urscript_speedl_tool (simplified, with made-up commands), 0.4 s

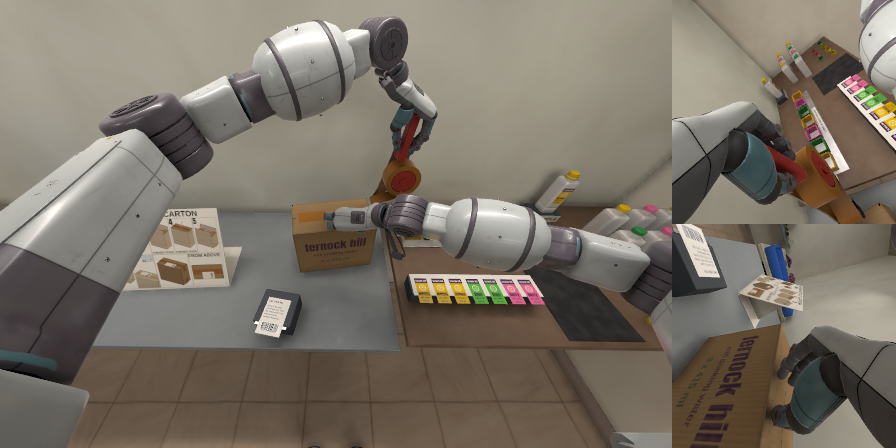R 27 522 516, -12 72 68, -99 -15 -1, 40, tips 19 28 153, 33 88 154, 9 88 154. L 195 295 598, -5 99 14, -99 -3 -12, 16, tips 21 -38 153, 36 -73 155, 10 -75 155. Base. Head 0 46. Camera 1533, 0 72 70, 100 0 0

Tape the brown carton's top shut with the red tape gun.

right: speedl(in_tool([0.000, 0.000, 0.000, 0.00, 0.00, 0.00]), a=5)
right: rq_move(168)
right: set_thumb([0.006, 0.000, 0.001])
right: set_index([0.002, -0.003, 0.001])
right: set_middle([0.000, 0.000, 0.000])
left: speedl(in_tool([0.012, -0.136, 0.084, -0.17, 0.00, 0.02]), a=5)
left: rq_move(253)
left: set_thumb([0.006, -0.001, 0.001])
left: set_index([-0.002, 0.001, -0.003])
left: set_middle([0.000, 0.000, 0.000])
set_base([0.000, 0.000, 0.000])
set_head([0.00, 0.00])
